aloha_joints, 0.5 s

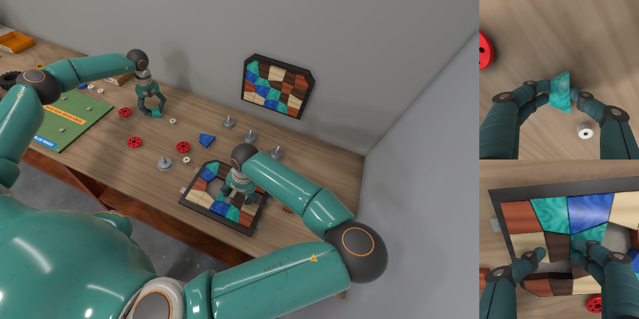R joints 115 79 -95 123 99 -73 -23, 418 -222 924, 2 1 -100, 3 100 1, 36, tips 0 -28 146, 12 26 147, -12 25 146. L joints 108 53 -93 54 -73 79 -16, 647 283 903, 1 -1 -100, 79 -62 2, 26, tips 0 23 145, 12 -19 146, -12 -21 146. Torso joints 435. Base. Camera 95 -315 1610, 55 18 -81, 41 -91 7
[1.879, 0.928, -1.626, 0.944, -1.275, 1.387, -0.285, 0.21, 0.000, 0.023, 0.145, 0.012, -0.019, 0.146, -0.012, -0.021, 0.146, 2.009, 1.384, -1.663, 2.148, 1.728, -1.279, -0.399, 0.29, 0.000, -0.028, 0.146, 0.012, 0.026, 0.147, -0.012, 0.025, 0.146, 0.435, 0.000, 0.000, 0.000]

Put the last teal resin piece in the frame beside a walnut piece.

[1.879, 0.928, -1.626, 0.944, -1.275, 1.386, -0.285, 0.09, 0.000, 0.013, 0.142, 0.012, -0.011, 0.144, -0.012, -0.012, 0.144, 2.026, 1.388, -1.650, 2.158, 1.747, -1.298, -0.390, 0.30, 0.000, -0.028, 0.146, 0.012, 0.026, 0.147, -0.012, 0.027, 0.147, 0.435, 0.000, 0.000, 0.000]
